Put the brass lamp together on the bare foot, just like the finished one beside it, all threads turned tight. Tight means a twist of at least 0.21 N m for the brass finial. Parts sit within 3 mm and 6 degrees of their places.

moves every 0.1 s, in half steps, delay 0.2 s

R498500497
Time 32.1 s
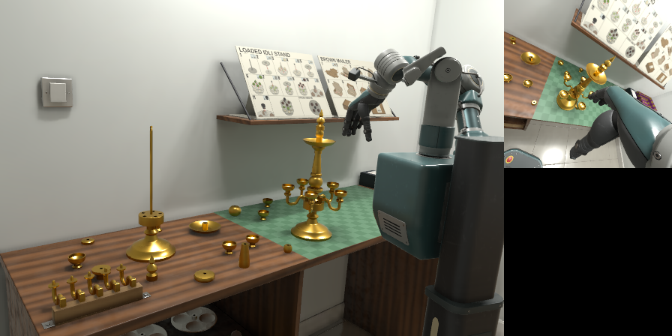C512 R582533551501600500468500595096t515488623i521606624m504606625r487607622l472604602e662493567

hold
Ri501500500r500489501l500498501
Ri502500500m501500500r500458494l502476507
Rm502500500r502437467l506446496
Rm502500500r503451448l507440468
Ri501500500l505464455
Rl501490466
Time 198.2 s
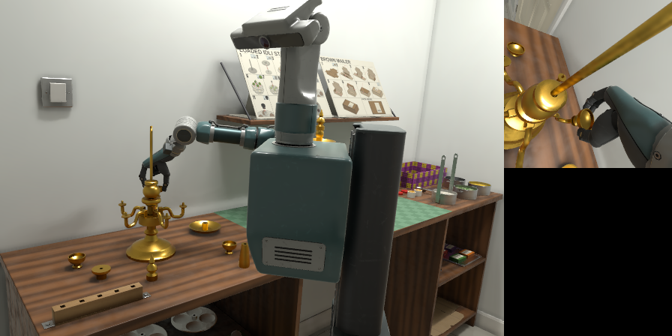C512 R429587573505598519402501520038t515521624i524572625m506574625r490543556l478542551e534543560

hold
hold
R502504496
R501510494t502522495m499488497
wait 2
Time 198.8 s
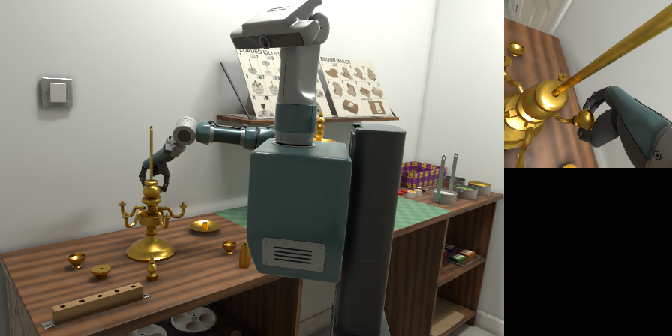C512 R429588573504598519402501520038t515521624i524572625m506574625r490543556l478542551e534544560

R502498496
hold
hold
hold
Rt501516497i499492499m500491498
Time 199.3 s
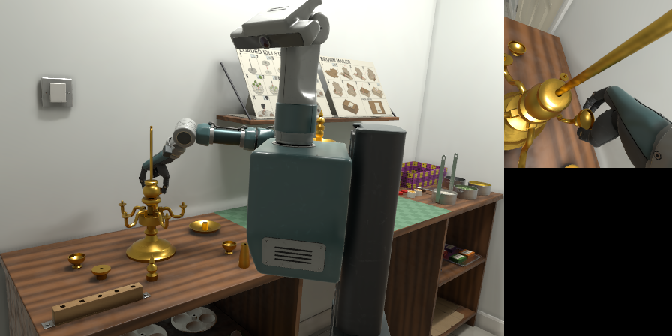C512 R429589572505598519402501520037t515521624i524572625m505574625r490543556l478542551e534544560

Rt500505499i500497499m500497499
Rt500499500i500501500m500501500
Rt500499500
Rt500499500i500502500m500502500
Rt500498500i500503500m500502500
Rt500494500i500506500m500505500r500499501l500499501
Rt500491500i500508500m501507500r500499502
Rt500494500r500500505l501498505
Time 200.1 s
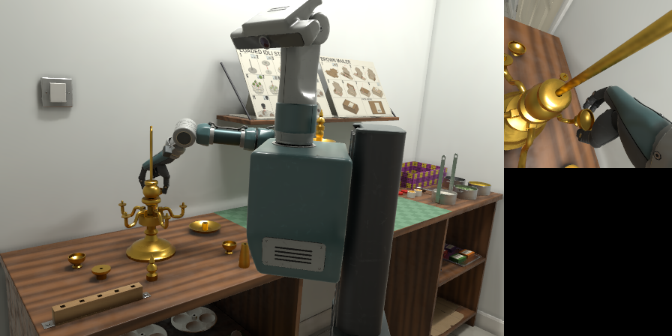C512 R429589572505598519402501520043t515518625i524575625m505577626r490543556l478542551e534544560

Rr500499504l501499504
Rr500498507
Rr500499505l501499503
Rr500500504
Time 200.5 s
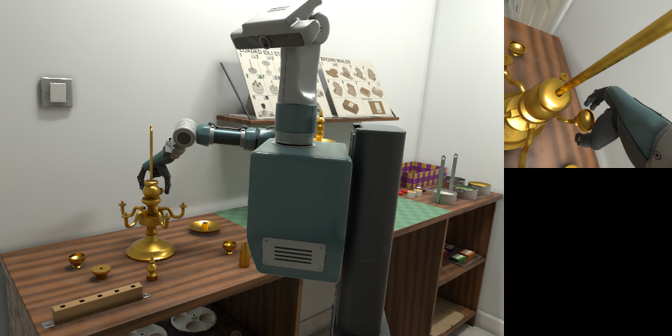C512 R429589572505598519402501520058t515511625i524583625m506583626r490542560l478540555e534544560

Rr500500502l500499502
R503494498l500500502
R503484500
R503472500
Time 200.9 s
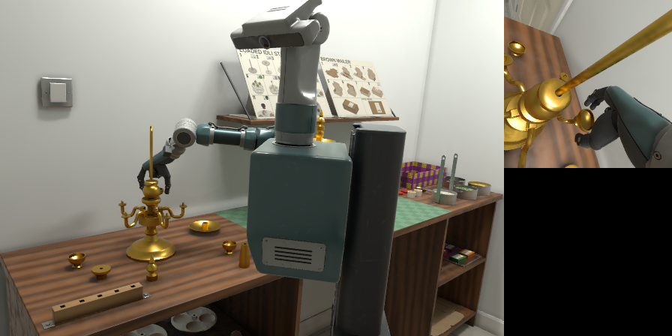C512 R429589572505598519402501520058t515510625i524583625m506584626r490540566l479539558e534544560

R510462497500498500500
R523456490
R548450477500496500500
R573446463500494500500
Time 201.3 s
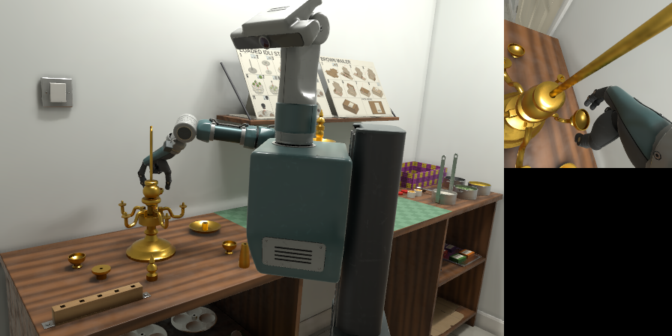C512 R430584573504598519402501519058t515510625i524583625m506584626r490540566l479539559e534543560

R588444454502494499500
R593446450502492499500e577506485
R596450450500490500500
R599454451500488500500
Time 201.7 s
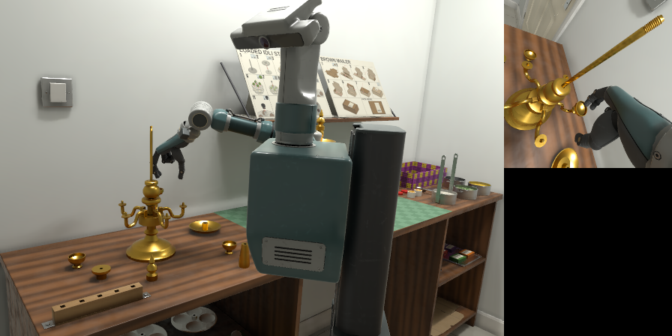C512 R443573566504598520401500516058t515510625i524583625m506584626r490540566l479539559e546542559

R600456449502486499500
R600460449502484499500
R601464451502482499500e573536460
R604468451502480499500e568546457
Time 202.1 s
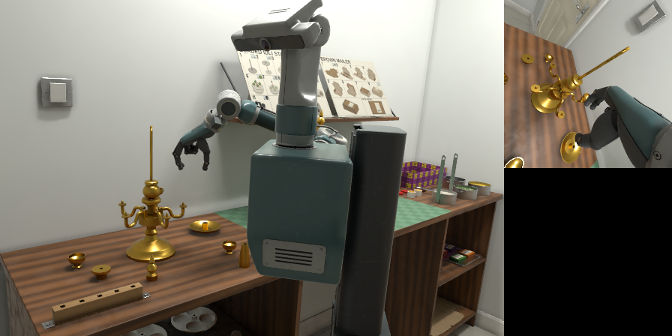C512 R463563556502598521400500508058t515510625i524583625m506584626r490540566l479539559e563544553

R605472453502476499500e566546451
R607476454500474497500e565542447
R607478454502472499500e561548442
R608482456502472499500e553552441
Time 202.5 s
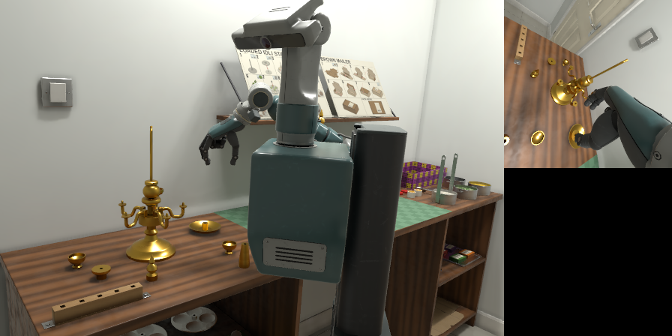C512 R485557546498597523400500493058t515510625i524583625m506584626r490540566l479539559e578552544

R609486458502470499500e544552440
R606488460502470499500e537552443
R588488466502474499500e525544457
R564490475502478499500
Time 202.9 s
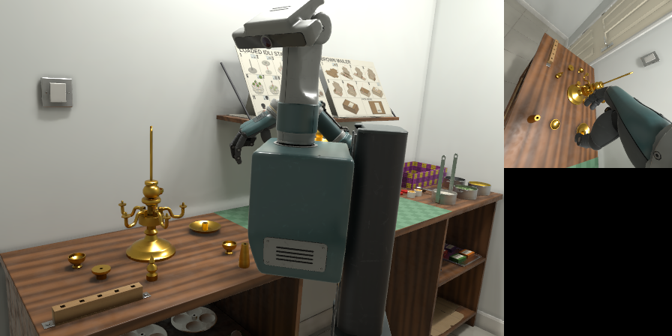C512 R507553537494597524404500473058t515510625i524583625m506584626r490540566l479539559e590562531

R533492487500486500500
R509496495
hold
hold
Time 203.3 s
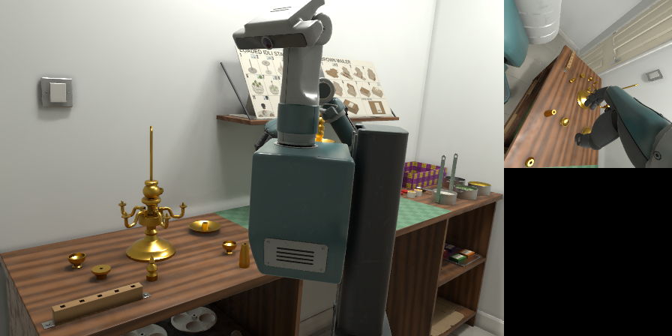C512 R522551532489596524409500458058t515510625i524583625m506584626r490540566l479539559e593569525

hold
hold
R494500499
hold
hold
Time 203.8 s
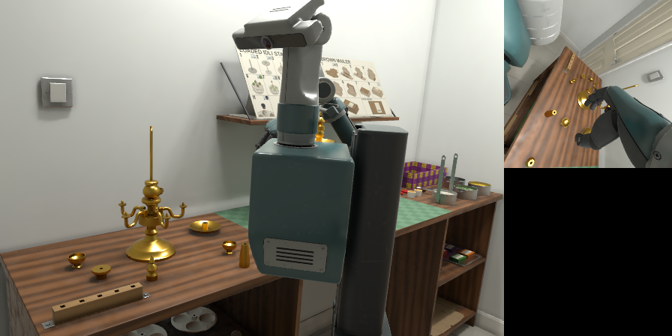C512 R522551532489597523409500458058t515510625i524583625m506584626r490540566l479539559e593569525

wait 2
B498497500
B494492500
B488486500
R501500502 B483479500
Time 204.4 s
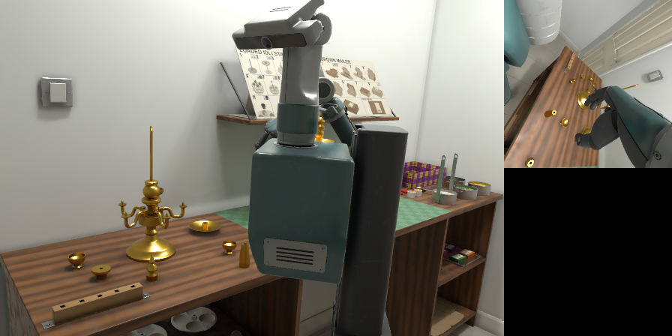C512 R522551532489597523409500458058t515510625i524583625m506584626r490540566l479539559e593569525

B478473500
B474468500
B470464500
B467460500
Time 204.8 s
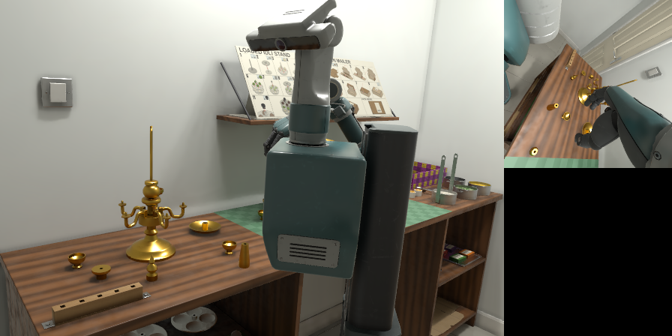C512 R529551539489597523409500458058t515510625i524583625m506584626r490540566l479539559e601569532

B464456500
B462453500
B460451500
B459450500
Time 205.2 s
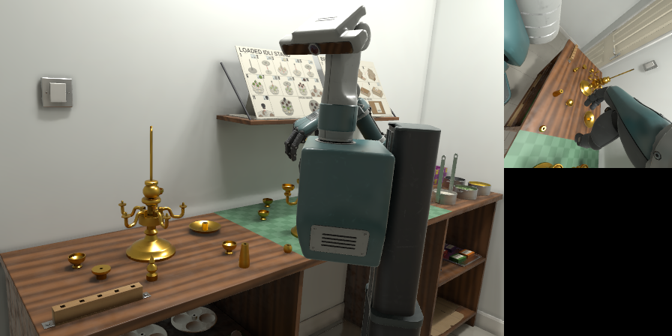C512 R546551553489597523409500458058t515510625i524583625m506584626r490540566l479539559e617569545

B458449500
B459449500
B459450500
B461452500
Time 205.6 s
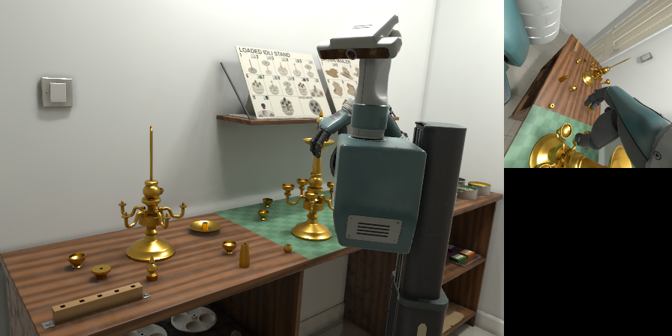C512 R567551571489597523409500458058t515510625i524583625m506584626r490540566l479539559e638569563

B463454500
B466457500
B468461500
B472466500
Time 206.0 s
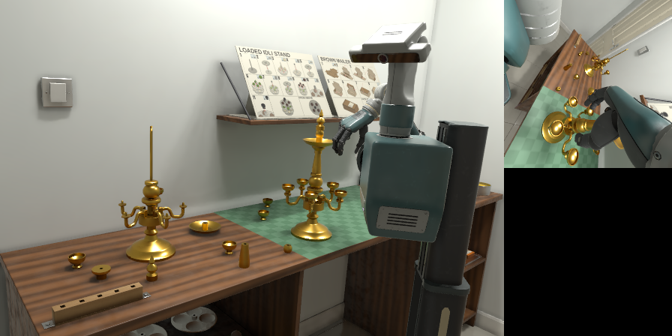C512 R587551588489597523409500458058t515510625i524583625m506584626r490540566l479539559e658568580

B476471500
B481476500
B485482501
B490488500
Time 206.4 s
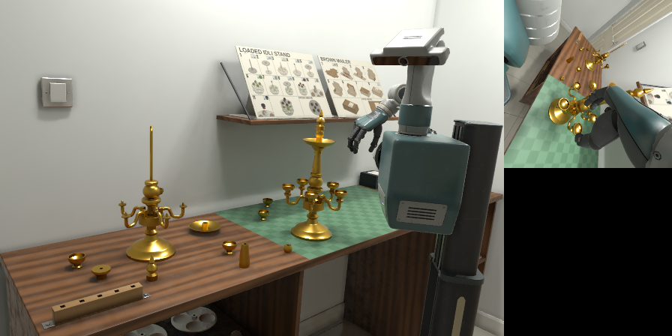C512 R602551600489597523409500458058t515510625i524583625m506584626r490540566l479539559e673568593

B495494500
hold
hold
hold
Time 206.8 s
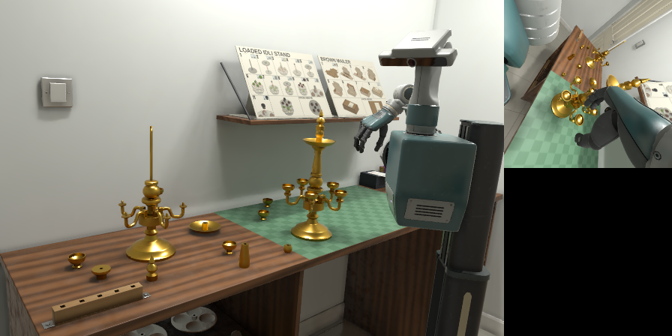C512 R608551605489597523409500458058t515510625i524583625m506584626r490540566l479539559e679568598

hold
hold
hold
hold
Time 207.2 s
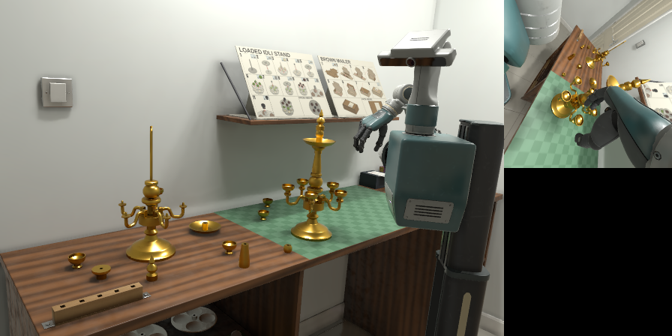C512 R607551605489597523409500458058t515510625i524583625m506584626r490540566l479539559e679568597

R485508517
R474518538
R467532564
R466544580
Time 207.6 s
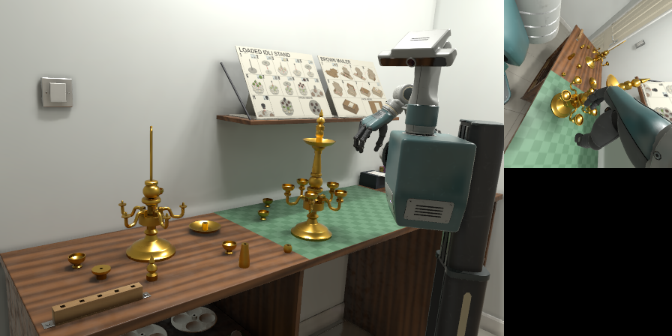C512 R607551606489597523409500458058t515510625i524583625m506584626r490540566l479539559e679569598

R467556587
R467562584e488516507
R466566580e486516508
R462570575e486510511
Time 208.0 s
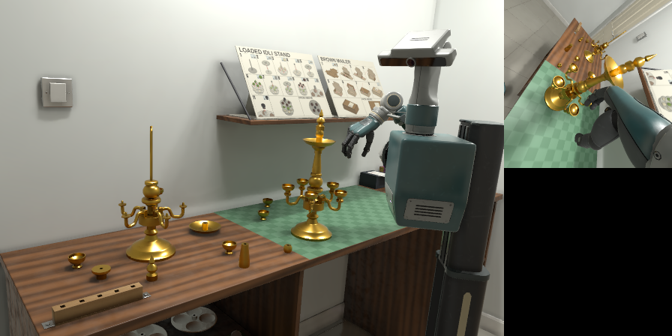C512 R600560622490597523409500458058t515510625i524583625m506584626r490540566l479539559e677570599

R460574572e486510511
R458576566e482506516
R453576563501502502500e478506520
R447576559e476502524
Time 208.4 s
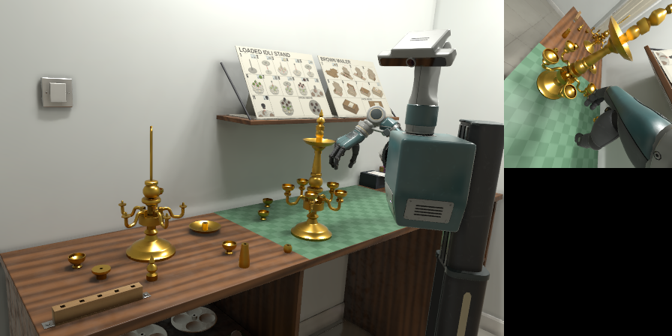C512 R593576639490597523409500458058t515510625i524583625m506584626r490540566l479539559e674572602

R440574557e466500532
R434570555e458496538
R427564552e451492544
R420558550e446482548
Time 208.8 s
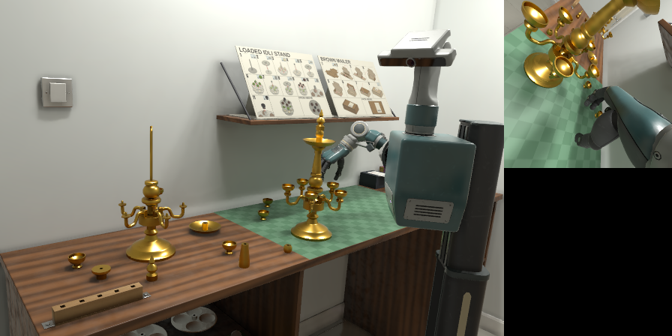C512 R583592652490597523409500458058t515510625i524583625m506584626r490540566l479539559e668572607

R413548548e435478551
R407540547e427470552
R402530547e418460554
R401522545e411438555
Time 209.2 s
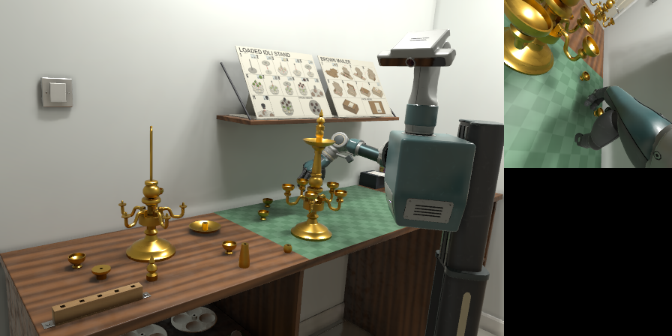C512 R567605663490597523409500458058t515510625i524583625m506584626r490540566l479539559e657569617

R401516545e402406554
R401514545e386390546
R404520543501502502500
R413520538e367434518
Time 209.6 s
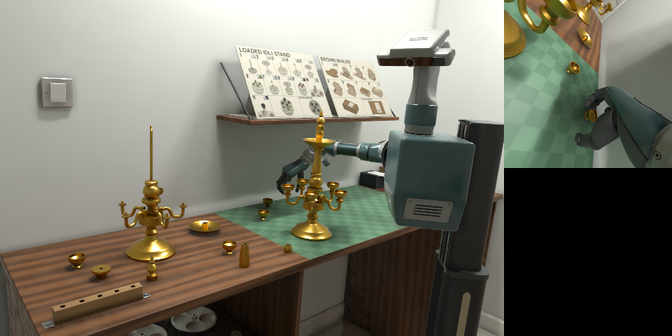C512 R546611673490597523409501458058t515510625i524583625m506584626r490540566l479539559e639555629

R436520525e398474506
R460516511e436502502
R482508504e467508500
R493502498
